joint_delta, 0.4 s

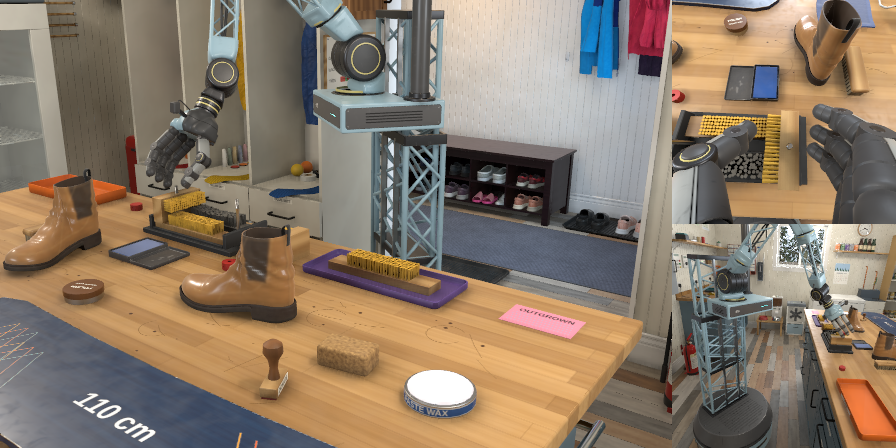R joints -4 38 33 127 29 -22 45, 627 377 137, 49 39 -78, 62 -79 -1, 72, tips 0 -49 176, 30 46 178, 0 46 178, -30 46 178. Torso joints 635. Base. Camera 648 2029 530, -23 -92 -31, -97 25 -1

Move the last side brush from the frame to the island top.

R506559506497465447506499t500500500i500500500m500501500r500501500 B500500500
